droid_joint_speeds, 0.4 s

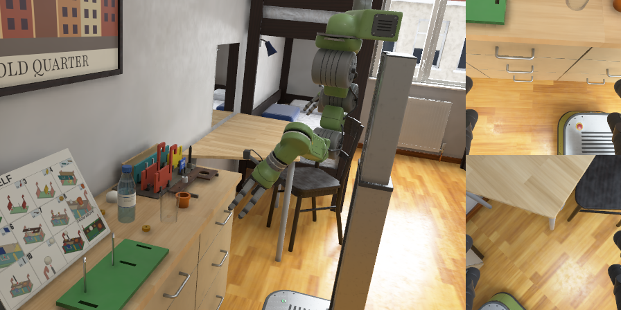R joints 91 -4 76 42 61 -119 91, 160 -720 253, 34 -28 -90, -71 -71 -5, 126, tips 18 -74 147, 18 74 147, -18 74 147, -18 -74 147. L joints 76 -52 68 96 81 -132 74, 269 420 182, 52 -6 -85, 0 -100 7, 126, tips 18 74 147, 18 -74 147, -18 -74 147, -18 74 147. Torso joints 792. Base. Camera 33 1497 686, 24 -92 -32, -96 -28 9

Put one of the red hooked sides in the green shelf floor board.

[0.01, 0.02, -0.02, -0.02, 0.01, 0.00, -0.01, 0.00, 0.000, 0.000, 0.000, 0.000, 0.000, 0.000, 0.000, 0.000, 0.000, 0.000, 0.000, 0.000, 0.02, -0.03, 0.00, 0.02, 0.01, -0.01, -0.01, 0.00, 0.000, 0.000, 0.000, 0.000, 0.000, 0.000, 0.000, 0.000, 0.000, 0.000, 0.000, 0.000, 0.000, 0.220, 0.159, 0.000]
